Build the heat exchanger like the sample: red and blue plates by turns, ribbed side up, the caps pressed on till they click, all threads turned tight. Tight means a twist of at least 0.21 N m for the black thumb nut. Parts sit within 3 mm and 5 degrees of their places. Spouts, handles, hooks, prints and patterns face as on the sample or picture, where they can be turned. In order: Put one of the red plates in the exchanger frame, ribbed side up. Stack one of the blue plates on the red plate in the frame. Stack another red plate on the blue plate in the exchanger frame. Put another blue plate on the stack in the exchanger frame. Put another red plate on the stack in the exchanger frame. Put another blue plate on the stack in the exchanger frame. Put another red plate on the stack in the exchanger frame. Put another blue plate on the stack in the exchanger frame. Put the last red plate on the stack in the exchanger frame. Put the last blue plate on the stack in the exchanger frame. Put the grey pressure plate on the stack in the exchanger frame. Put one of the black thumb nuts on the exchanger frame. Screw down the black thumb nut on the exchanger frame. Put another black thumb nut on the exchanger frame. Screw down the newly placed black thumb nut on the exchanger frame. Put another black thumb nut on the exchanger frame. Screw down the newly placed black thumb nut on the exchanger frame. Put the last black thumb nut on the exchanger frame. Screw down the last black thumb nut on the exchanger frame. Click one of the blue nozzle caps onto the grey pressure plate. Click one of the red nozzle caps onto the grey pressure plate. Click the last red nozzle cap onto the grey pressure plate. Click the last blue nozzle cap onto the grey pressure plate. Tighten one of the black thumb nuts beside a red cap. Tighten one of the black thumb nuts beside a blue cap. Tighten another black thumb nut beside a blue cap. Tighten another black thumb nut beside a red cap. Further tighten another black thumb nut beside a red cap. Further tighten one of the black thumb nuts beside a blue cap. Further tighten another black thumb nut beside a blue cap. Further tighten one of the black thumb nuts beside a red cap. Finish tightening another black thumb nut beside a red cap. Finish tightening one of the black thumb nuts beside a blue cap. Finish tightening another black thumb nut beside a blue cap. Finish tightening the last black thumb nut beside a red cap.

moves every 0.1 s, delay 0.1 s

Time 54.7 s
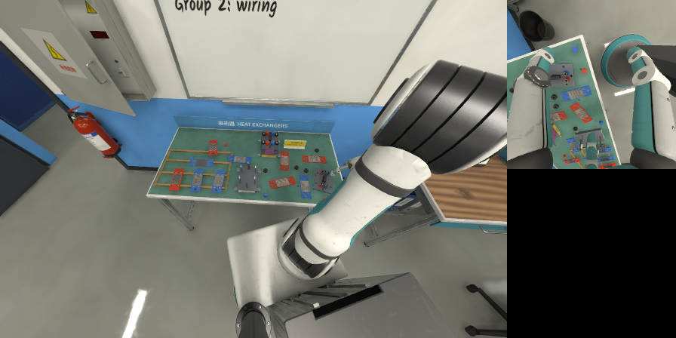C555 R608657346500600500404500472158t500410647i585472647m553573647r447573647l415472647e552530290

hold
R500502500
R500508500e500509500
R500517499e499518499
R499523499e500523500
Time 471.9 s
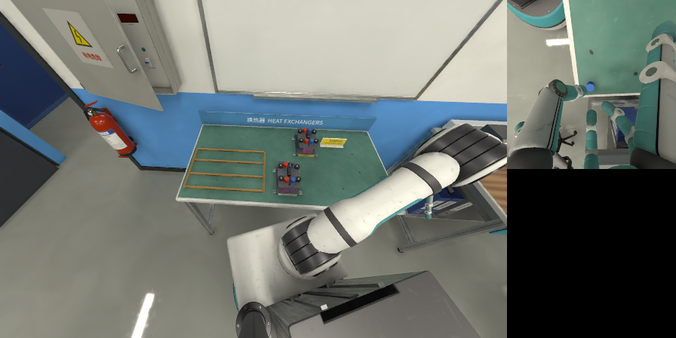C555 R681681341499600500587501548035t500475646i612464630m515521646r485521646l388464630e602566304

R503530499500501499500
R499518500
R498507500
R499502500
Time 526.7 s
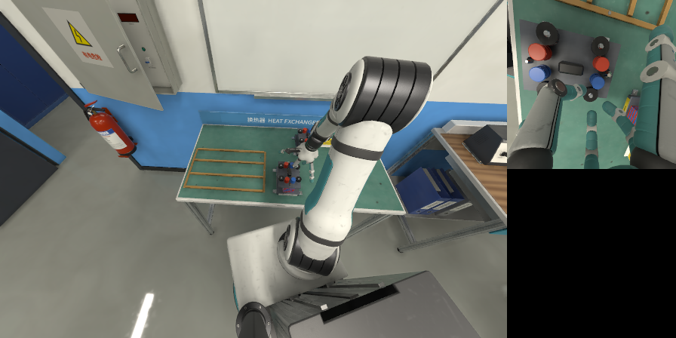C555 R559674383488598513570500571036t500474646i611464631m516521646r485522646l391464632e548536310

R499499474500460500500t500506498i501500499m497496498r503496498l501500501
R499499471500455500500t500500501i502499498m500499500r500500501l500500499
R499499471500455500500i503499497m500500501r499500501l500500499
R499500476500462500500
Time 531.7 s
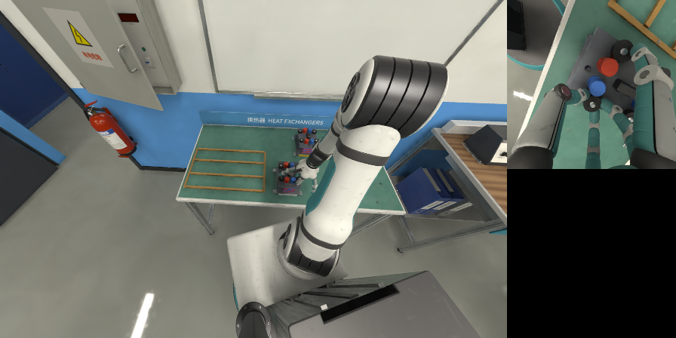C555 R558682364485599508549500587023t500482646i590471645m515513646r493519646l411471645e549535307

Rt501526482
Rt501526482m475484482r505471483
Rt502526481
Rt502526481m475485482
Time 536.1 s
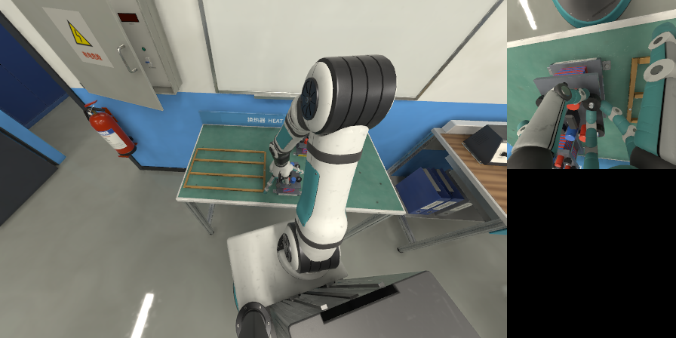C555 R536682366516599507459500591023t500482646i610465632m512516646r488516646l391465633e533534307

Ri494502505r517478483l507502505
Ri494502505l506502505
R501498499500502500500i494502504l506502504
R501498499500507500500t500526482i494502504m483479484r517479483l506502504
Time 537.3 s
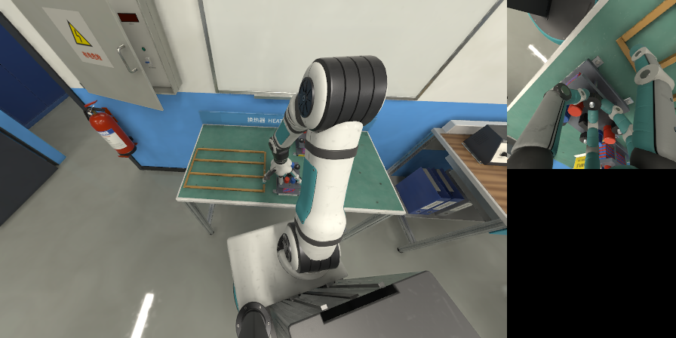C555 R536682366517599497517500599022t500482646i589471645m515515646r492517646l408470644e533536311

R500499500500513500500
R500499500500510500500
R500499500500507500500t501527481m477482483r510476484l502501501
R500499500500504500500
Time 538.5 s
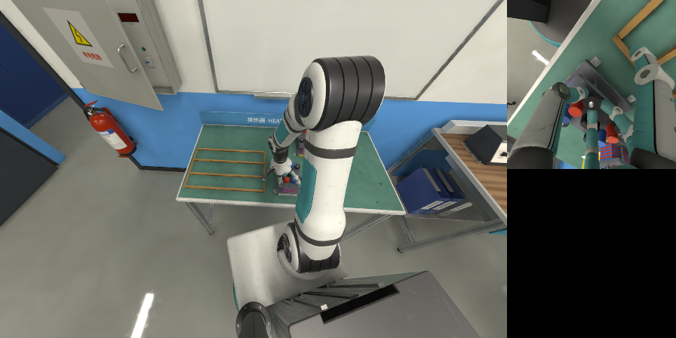C555 R536682366517598498516500599027t500479647i589471645m514517647r489518647l410471645e533536311

R501499498500458500500t500497499m503503500r499503499
R501499498500466500500t500498499i506498497m502502500r499502499l494498497
R501500498500480500500t500498500r498503500
Rt500500501i523493485m498501500r498498500l478493484
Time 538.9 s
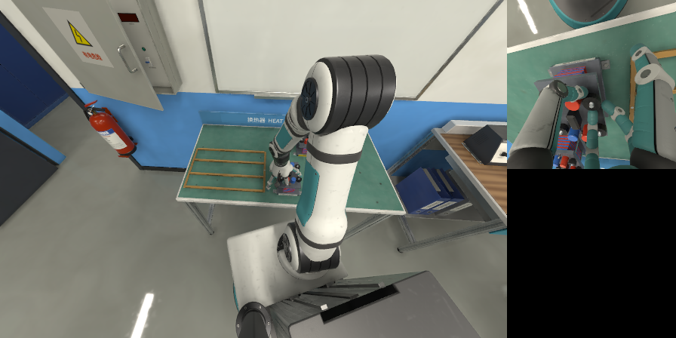C555 R536682366516598507461500592032t500477645i592470644m516519646r488520646l408470644e533534307

Rt500502502m496498501r500496501
Rt500503501
Rt500505500m497497500r502497500
Rt500506500m496495500r500499500
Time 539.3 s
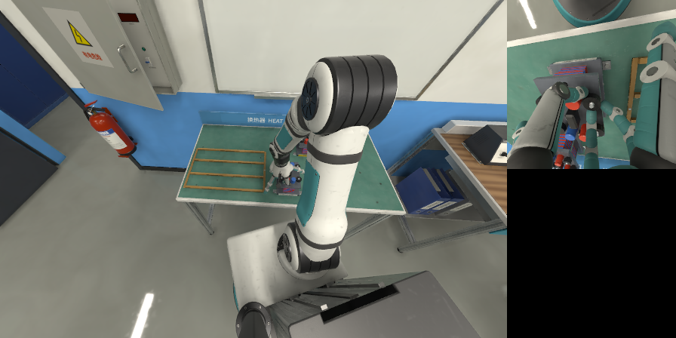C555 R536682366516598507459500591028t500478647i612464630m514518647r487518647l389464630e533534307

Rt500504500m499499500
Rt500511494i499500501m493491495r507491495l500500501
Rt500521486i496501503m487483487r513482488l502501502
Rt500528479i493502506m483477481r517476482l506502505
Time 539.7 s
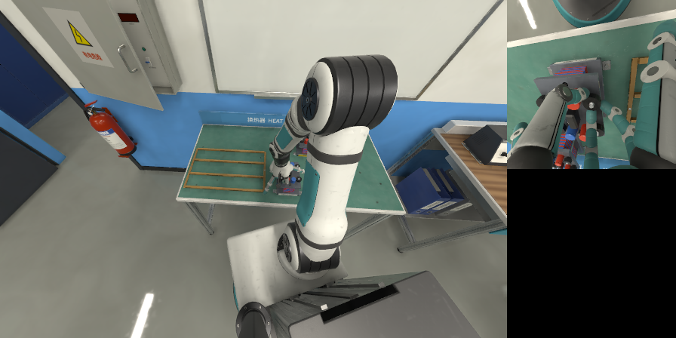C555 R536682366516598507459500591025t500481647i612463630m513517648r488517647l387463629e533534307

Rl506502505
Rt500525483i494502505m485480485r515480485l506502505
R501498499500502500500t500519488i494502505m488484489r512484489l506502505
R501499500500505500500i494502505l506502505
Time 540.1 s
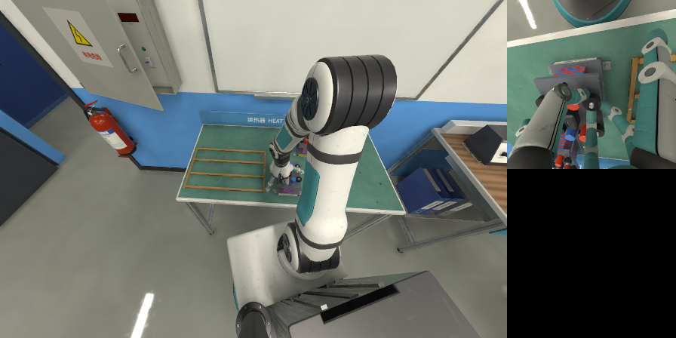C555 R536682366516598507459500591023t500482646i605466636m512516647r489516646l394466635e533534307

R501499500500512500500i494502504r511484489l506502504
R500499500500519500500i497501502l506502504
R500499500500524500500m486486489l507502504
R501499500500526500500t500521486i498501501m484486488r509482489l507502504
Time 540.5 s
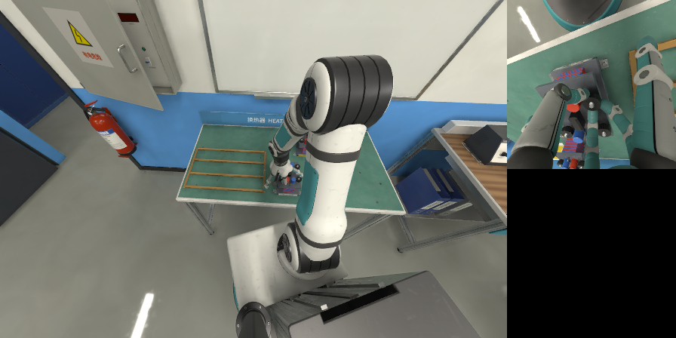C555 R536682366517598504479500598023t500481646i599468641m515514646r491517646l401468640e533535308

R501499500500525500500t500524484m481485486r508479487l507502504
R500499500500524500500t500526481m477485484r508476485l506502503
R500499500500521500500t500527480i497501502m475485483r508475484
R501499500500518500500i496501502m475487484r507474484l503501501
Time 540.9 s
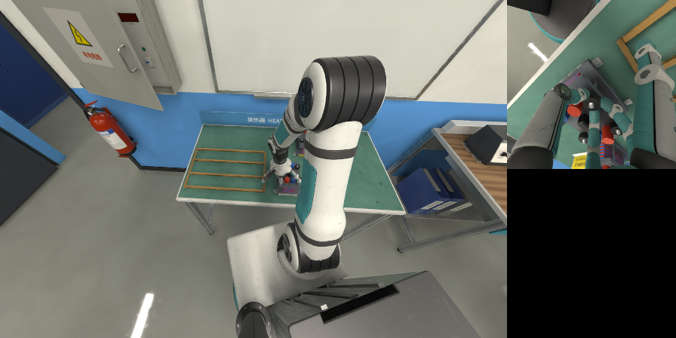C555 R536682366517598497515500599022t500482646i596469642m516511645r493519646l409470644e533536311

R502499500500514500500t501527481m476488485r507472483
R503498500500511500500t501526482i498501501m475490486
R503498500500508501500t501526482i498501501r505471483
R502499500500505501500t501526482m474491486r504470483
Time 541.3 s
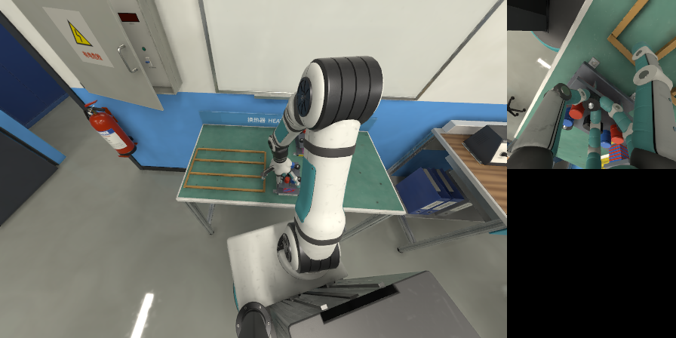C555 R536682366517598494534500594022t500482645i593470644m517509645r495520645l411471645e533536312

R503499500500503500500t502527481m473492486r503469483
R503498499t502527481i498500500
Rt502527481m474493486r503468482
Rt502527481i498501501m475493487
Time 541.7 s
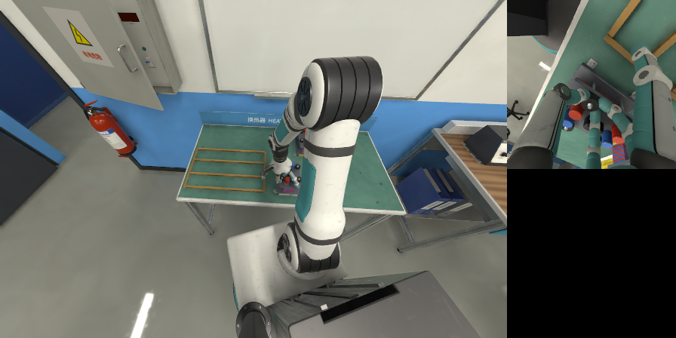C555 R536682366516598493537500593021t500482645i590471645m514510645r494520646l411471645e533536312

R502499499t502527481r503467481
Rt502527481
Rt502527481m477493487
Rt503527481m478493488r503467480
Rt502523484m481494490r508471482
R504499498500498500500t501510495m493496497r504489495
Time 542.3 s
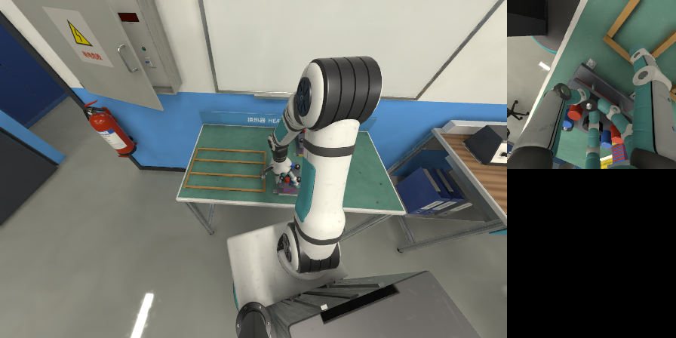C555 R535682366516598493537500593020t500482645i589471645m512511645r492519646l411471645e533537312

R506498497500495500500t500499500m501500500r501500500
R506499497500490500500r499500500
R505499498500486500500t500500499m498501499r498500500
R503497498500489500500t500501499m497501499r498500500
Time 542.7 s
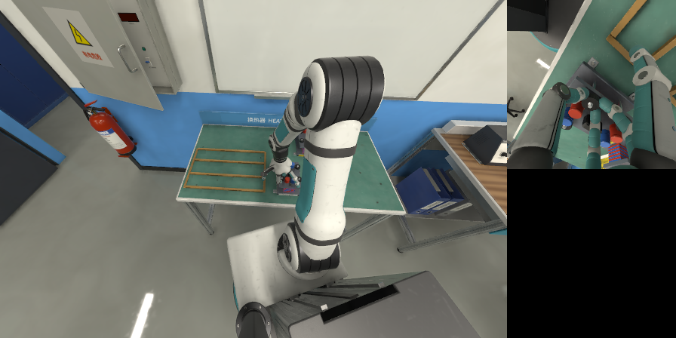C555 R536682366516599495530500595025t500479646i589471646m516511646r494521646l411471645e533536311

R502494498t500499499m497502499r498502500
R502489499t500495500i506498497m499506499r495504500l494498497
R502484500500499500500t500498500i512496493m497504499r497499500l488496494
R501484503500493500500t500498500m498504499r497500500
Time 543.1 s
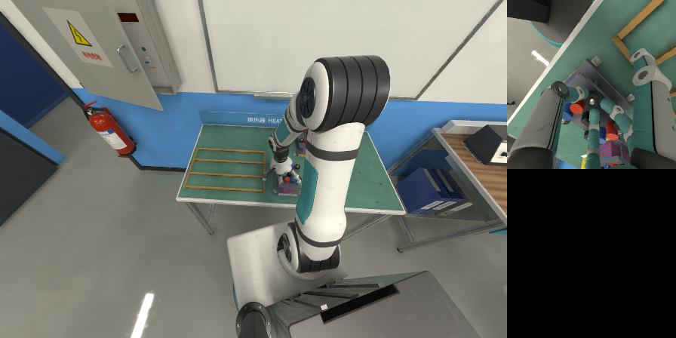C555 R536679366517599496521500598029t500478646i590471645m516516646r491522646l410471645e533535309

R501487508500484500500t500499501i513496492m500502501r498499501l488496492
R502493517500472500500i511496492m501502501r498500500l489497492
R503497524500461500500i510496492r498500500l490497492
R503499527500455500500l492497494
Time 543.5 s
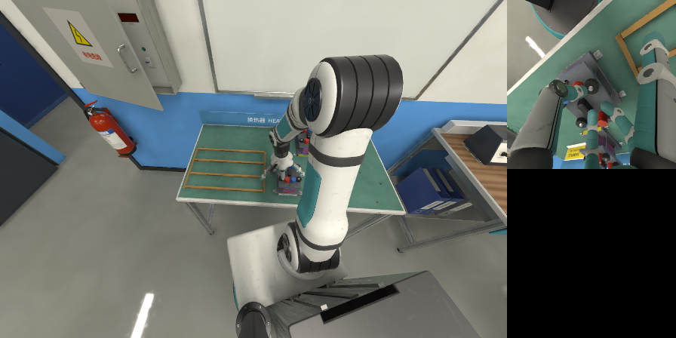C555 R537674370517599501497500600033t500475646i606466635m515519646r487521647l396466636e534533306

R503499528501455500500r499500500
R503499524501460500500i504499496l497499497
R503500518500468500500i504499496
R502503512500479500500
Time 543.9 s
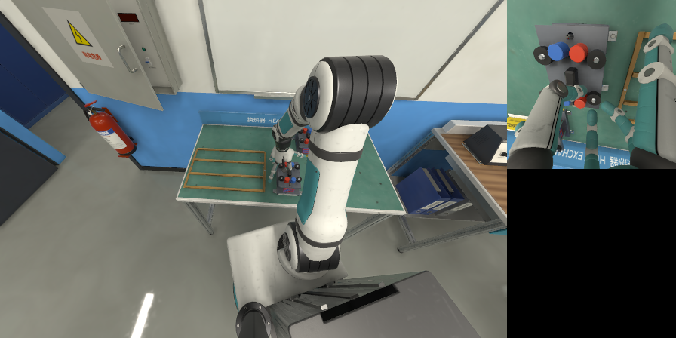C555 R538674382513599511438500578034t500475647i610464632m515520646r486521646l389464631e534535309

R501507505501490500500i503499498l497499497
R500507501501497500500
R501502499500499500500i503499497
R501499499
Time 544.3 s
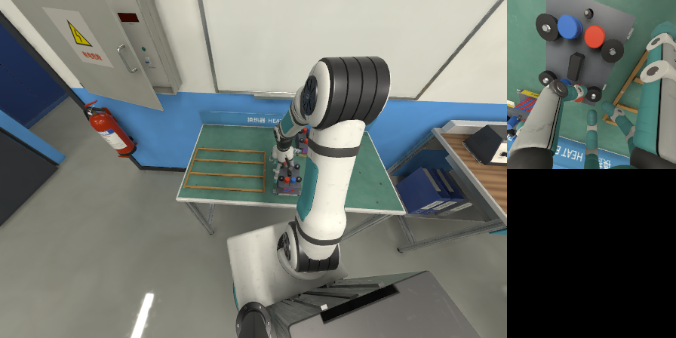C555 R538677385511599513423500564034t500475647i611464631m515520646r486521646l389464631e535536312

Ri501500499
hold
R500503499
R499507499
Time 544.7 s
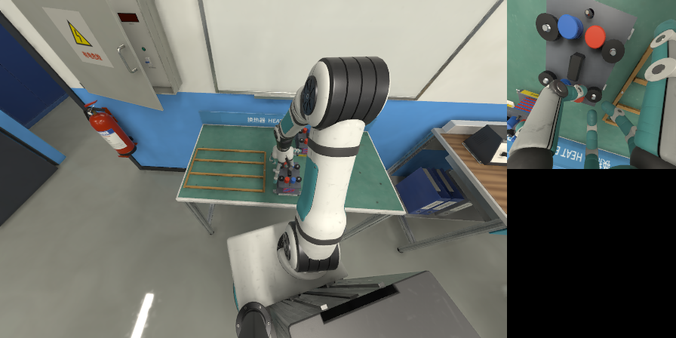C555 R538677385511599513423500564034t500475647i613463629m515520646r486521646l389464631e535536312

R500510499
R501509499r500499500
R501506499
R501504499t500501500l498499498
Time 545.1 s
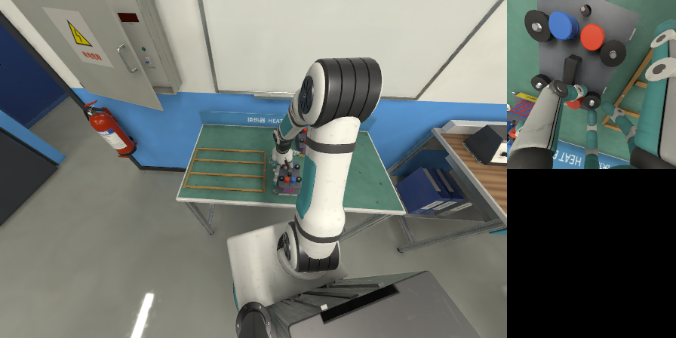C555 R538681385511599513423500564034t500475647i613463629m515520646r486521646l389464631e535538315

Rt500505500m498498500r502497500
Rt500505500m497497501r502496501
R500500500t500505500r502496500l499500499
Rt500505500m497496500r503495500
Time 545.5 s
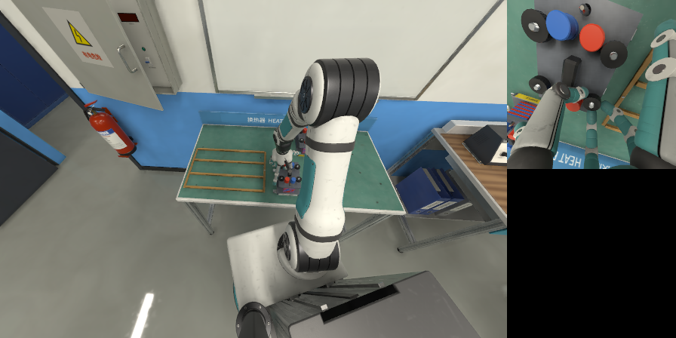C555 R538682386511599513423500564027t500479647i613463629m513518647r487518647l388463630e535538316

Rt500502499m499498499r502498499
R501499499t500514492i497501503m493490493r508490493l501500501
Rt500524484i494502505m487482487r513482487l503501503
Rt500529479i494502505m484478483r516478482l506502505
Rt500528480i494502505r516479483l508502506
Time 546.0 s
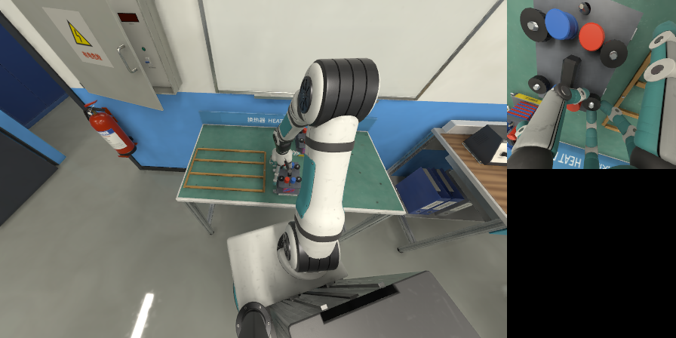C555 R538682385511599513423500564023t500481646i610464631m512517646r488516646l390464632e535539316

Ri494502505l507502505
R500498499500502500500t500527481i494502505l506502505
R500498499500504500500i494502504l506502504
R500498499500510500500i494502504l506502504
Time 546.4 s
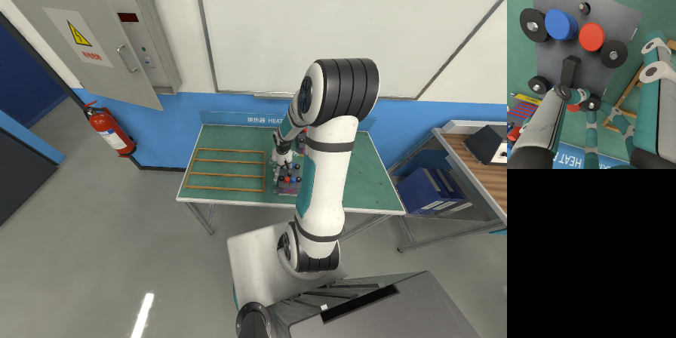C555 R538682385511599513424500565023t500482646i603467637m512517646r489516646l398467638e535539316

R500498499500517500500i493502504r515478484l504501502
R500498499500523500500i493502504l504501502
R499498499500527499500i494502504m482480483r512477484l504501502
R499499499500527499500i494502503r510477485l504502502
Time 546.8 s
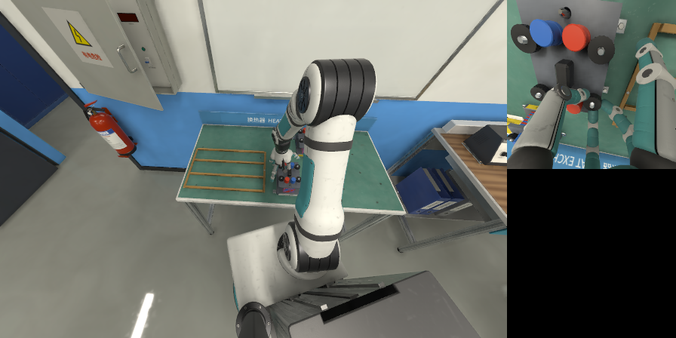C555 R538682386513599510440500580023t500482646i596469642m515515646r492517646l404469642e534539317

R500499500500526500500i496501502m479483484r509475484l504502502
R500498500500523500500
R500499500501520500500i499501500m477485485r506473484l503501502
R500499500501517500500
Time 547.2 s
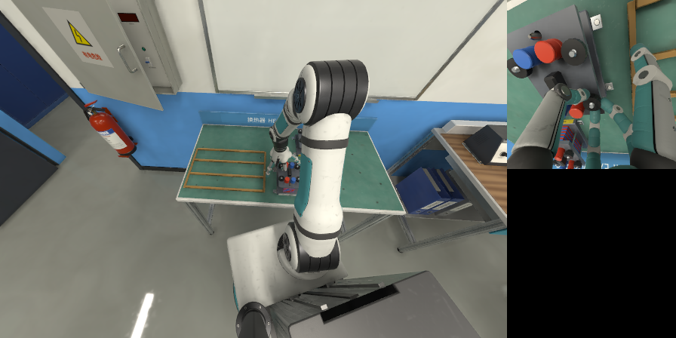C555 R537682385517598504474501597023t500482646i590471645m516512645r494519646l408470644e533541319

R501498500500513500500
R501499500500509500500t501527481m476487485r504472484l501500500
R501499500500506500500t501527481l500500499
R501499499500504500500t501527481r503471484
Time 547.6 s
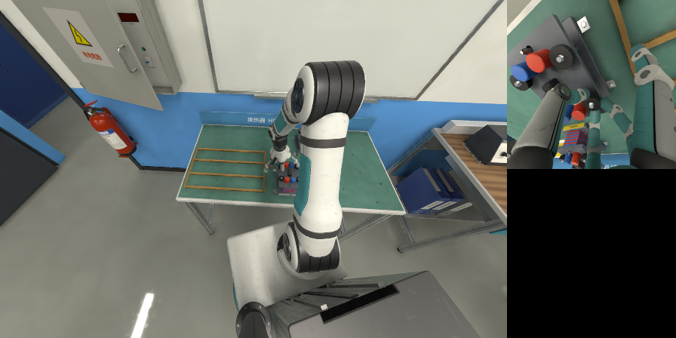C555 R538682385518598501492500600022t500482646i589471645m516512645r494519646l410471645e533541321

Rt502527481m475488485l500500499
Rt502527481r503470484
Rt502527481l500500501
Rt502525483m479487486r505473484
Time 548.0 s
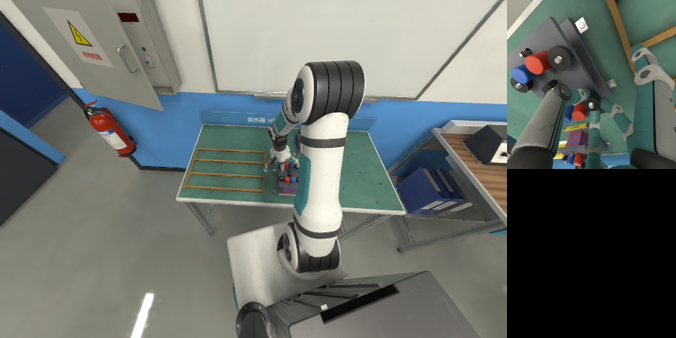C555 R537682385518598501495500600022t500482646i589471645m516512645r494519646l411471644e533541321

R501498499500500500500t501512493m489495495r504489494l501500500
R501498499500497500500t500499500m500500501r501500500l501500500
R501499499500492500500m500501500r499500500
R501499499500488501500r499500500
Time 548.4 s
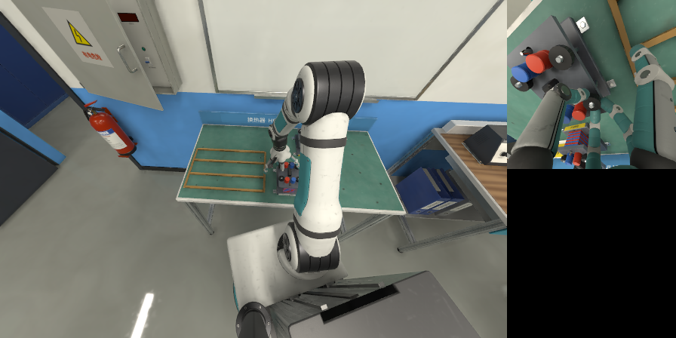C555 R538682385518598501492500600024t500481646i589471645m517513646r494520646l412471645e533541320

R500497499500490501500t500500499m499501499r499500499
R501494499500495500500t500498499i503499499m500502499r498501499l497499498
R501488499t500494500i507498497m502506500r494504500l493498496
R501484499t500497500i512496493m499505500r495500500l488496493
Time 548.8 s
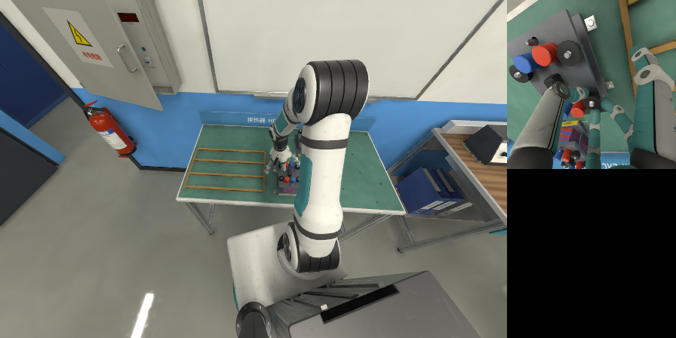C555 R537681386517599503479500598028t500479646i590471645m517514646r493521646l411471645e533540319

R502482499500501501500t500498501i513496492m499504501r495500501l489496494
R504481499500502502500i513495491m498502501l490497493
R511486499500505504500i511496492m498501501r498499501l491497493
R520493499499509507500t500499500i508497493l491497494
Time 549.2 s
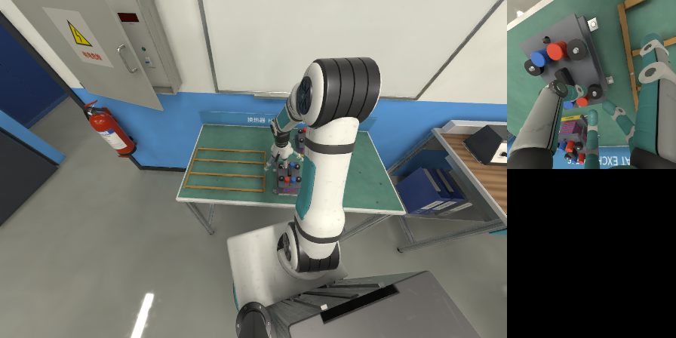C555 R538673385516599503480500598035t500475646i604467637m517520646r487522646l398467638e534537314

R526498499499511510500r499499500l494498496
R528500498499513512500i502499498l496499497
R530500497500514513500i504499496l497499497
R530499497500513512500i504499496
